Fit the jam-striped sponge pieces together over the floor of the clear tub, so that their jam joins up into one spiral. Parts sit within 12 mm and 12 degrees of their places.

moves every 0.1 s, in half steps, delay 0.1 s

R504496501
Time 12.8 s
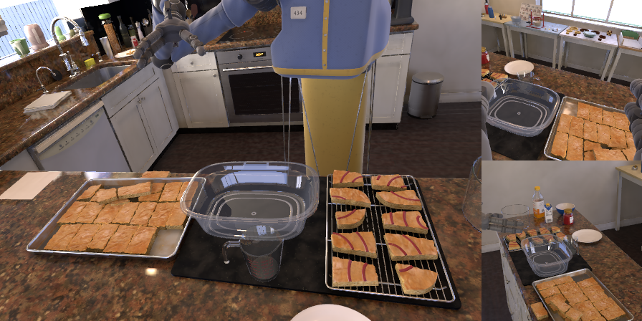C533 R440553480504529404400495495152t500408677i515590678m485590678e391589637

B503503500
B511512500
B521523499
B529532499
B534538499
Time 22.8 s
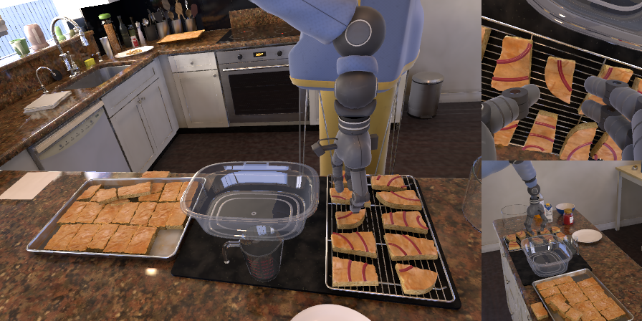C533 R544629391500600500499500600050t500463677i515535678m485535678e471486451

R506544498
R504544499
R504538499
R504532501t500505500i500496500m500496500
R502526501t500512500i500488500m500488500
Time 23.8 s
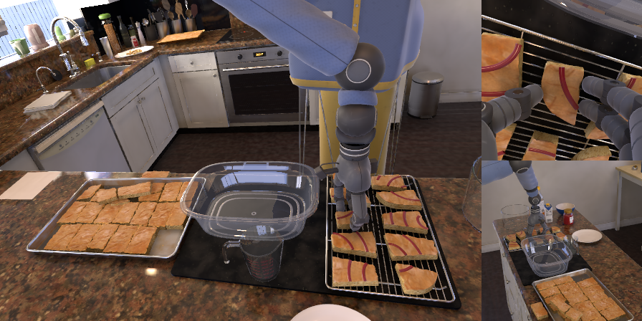C533 R545643391500600500499500600043t500467676i515533678m485532678e472496446

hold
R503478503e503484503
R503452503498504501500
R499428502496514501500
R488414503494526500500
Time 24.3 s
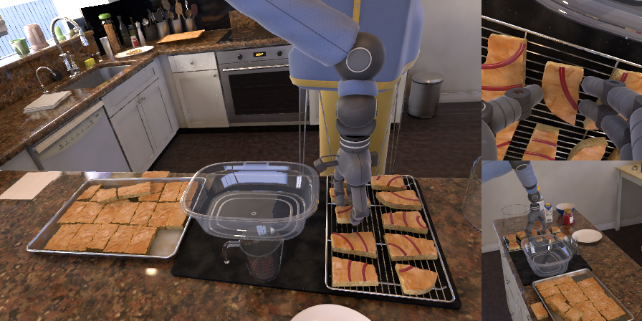C533 R544634391500600499504501600042t500467676i515532678m485531678e471490449

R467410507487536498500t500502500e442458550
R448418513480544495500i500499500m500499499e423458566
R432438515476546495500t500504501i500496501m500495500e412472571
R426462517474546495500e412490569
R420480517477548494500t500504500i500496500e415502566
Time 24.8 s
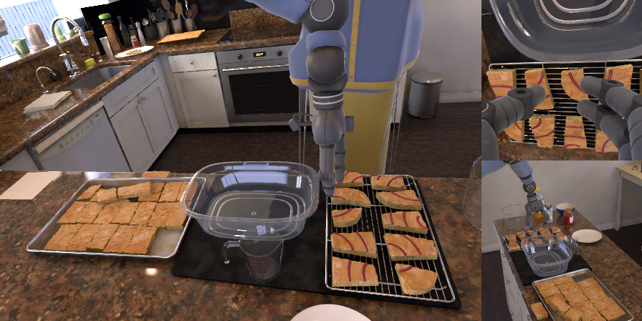C533 R529615394500598479543519588035t500471677i515529678m485528678e450480467

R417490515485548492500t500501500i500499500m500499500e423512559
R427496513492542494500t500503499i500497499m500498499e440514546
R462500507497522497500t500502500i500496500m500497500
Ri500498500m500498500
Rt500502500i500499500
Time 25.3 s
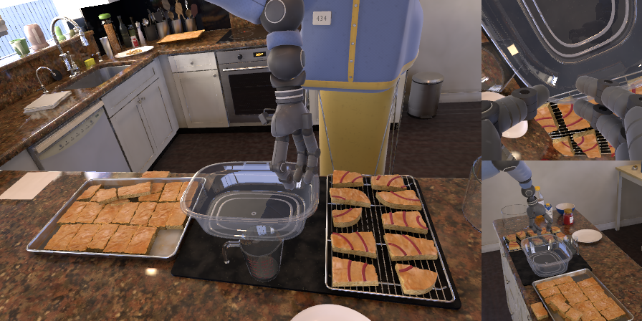C533 R514614396498596471567523571028t500474676i515525678m485525678e438482477

Ri500499500m500499500
R502496501t500501500
Rt500498500i500501500m500501500
R515500500501494502500t500489500i500509500m500510500
R537502498501484504500t500488500i500511500m500511500
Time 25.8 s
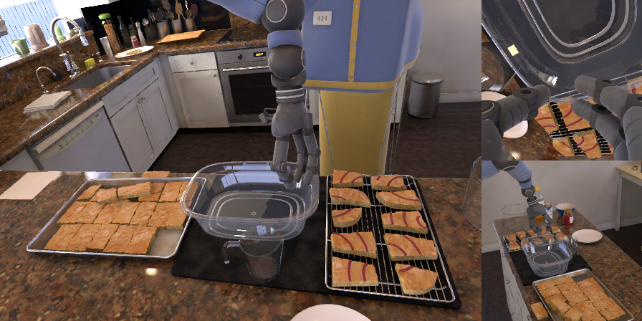C533 R515614396498596472566523572031t500472676i515526678m485526678e439482476

R557504494500474506500
R567504493500464508500
R573506494501456510500e544494465
R575508493501450510500e550494463
R569512493511450509500
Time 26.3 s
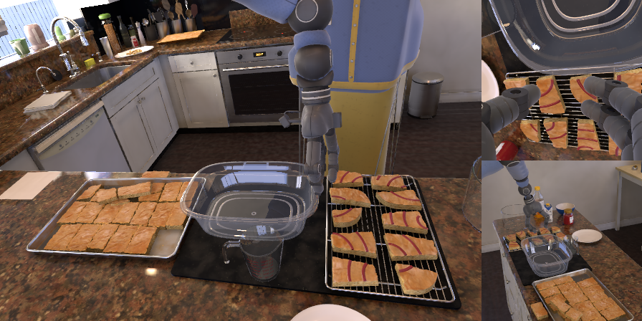C533 R532617394500596472533526591049t500463676i515535678m485535678e452480466

R556516492527458507500
R544524494535468505500
R534530494532474503500
R522534496522480504500
R510536499511486503500
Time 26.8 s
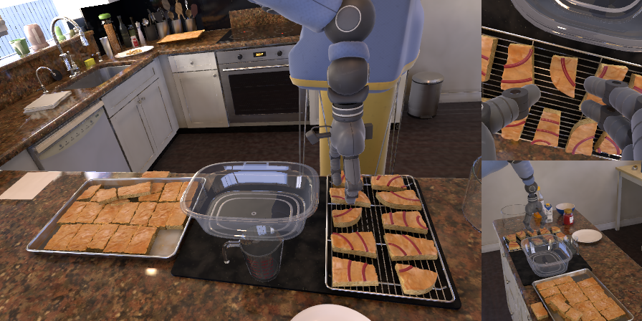C533 R543624393500600498502502600049t500463676i515535678m485535678e468484453

R505526503504492501500
R502508501
hold
R502498501
hold
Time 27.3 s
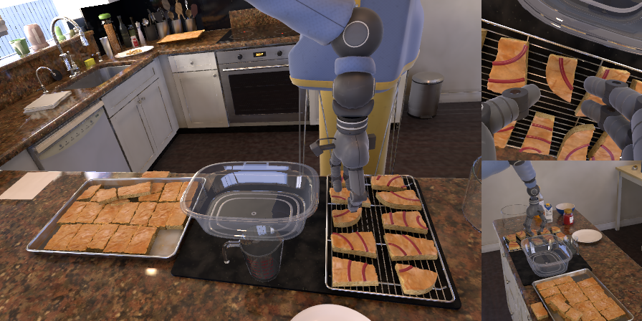C533 R543628393500600500499500600049t500463676i515535678m485535678e469486451

hold
hold
R500498500
hold
hold
R504500501
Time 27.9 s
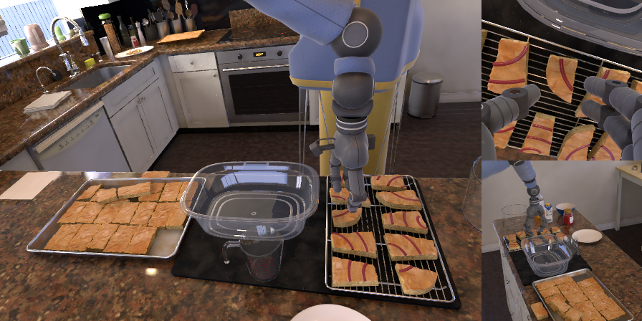C533 R543628393500600500499500600049t500463676i515535678m485535678e469486452

R504514501500502500500
R502530501e501524489
R502540499500502500500e502528487
R502542499e501532487
R502538501e499530490
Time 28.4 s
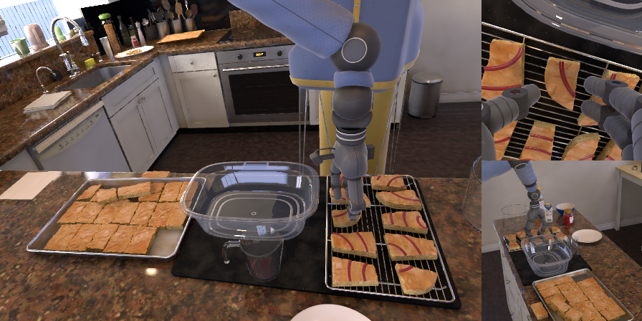C533 R543637392500600500500500600049t500463676i515535678m485535678e470492449

R505534503t500504500i500496500m500496500e501530489
R504524501t500511500i500489500m500489500e500522492
R502516501t500502500i500498500m500498500e502518493
R502508501t500501500i500499500m500499500e498508499
Ri500499499m500501499
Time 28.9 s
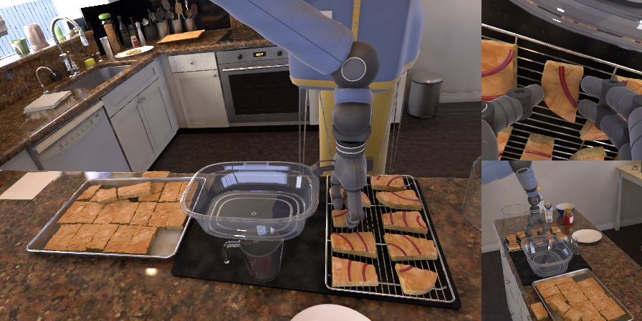C533 R543642393500600500500500600043t500466677i515532678m485531678e470496447

hold
hold
Rt500503499i500497500m500498500
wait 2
R502478501500502500500
R502454499498504501500
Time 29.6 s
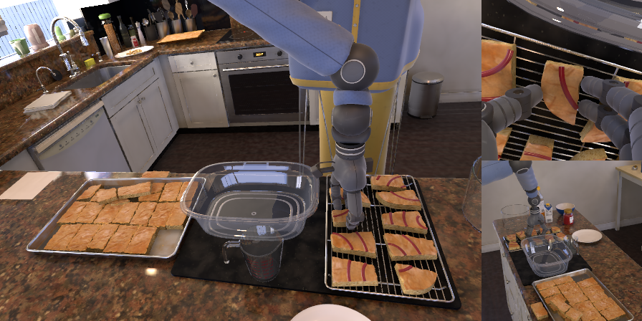C533 R543643393500600500501500600042t500467676i515532678m485531678e470495448

R500428500496512499500
R495412505494524500500
R479404508487536498500e457448546
R465408510480544495500
R443434512476546495500
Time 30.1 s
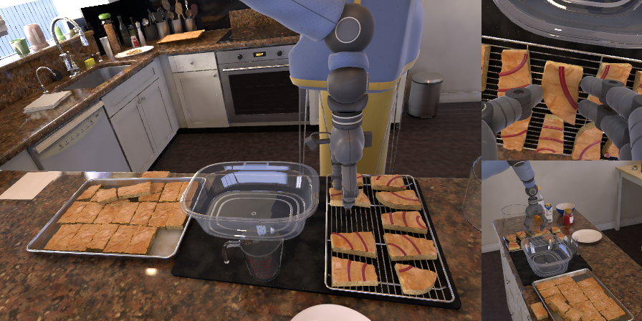C533 R539621393501600491523509597042t500467676i515531678m485531678e459482459

R425466513476544495500
R415486514479546493500e420506562
R415496514484548494500e429510558
R412500513491550492500e434516554
R410500513497552490500
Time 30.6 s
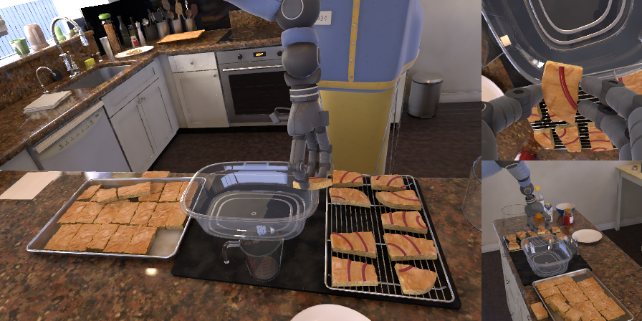C533 R517614397498596472564523574041t500467676i515531678m485531678e438482477

R408498514502552491500
R410498513506550492500
R412498511514548490500e463514538
R412500511522546490500e471512529
R412502511526542488500e477516521
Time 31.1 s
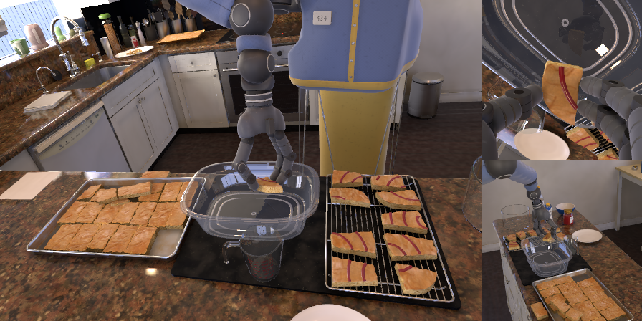C533 R491614400496598480593511536041t500467676i515531678m485531678e425486489

R411506509526540490500e480518516
R419508509519536494500
R428510510513530496500
R448514509508520498500
R470516504502514501500
